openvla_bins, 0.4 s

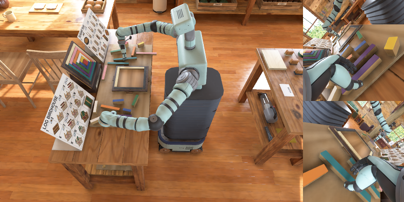R -226 -371 1782, 1 60 80, 10 80 -60, 31, tips 13 17 104, 18 61 105, 4 60 105. L -242 130 1393, 1 60 80, -2 80 -60, 30, tips 12 -18 105, 17 -60 105, 3 -61 106. Base. Camera 2048, -1 -60 -80

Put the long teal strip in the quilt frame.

128 132 133 128 128 128 60 128 130 128 128 126 128 128 124 128 128 128 128 128 128 128 97 128 128 128 128 128 128 128 128 128 128 128 128
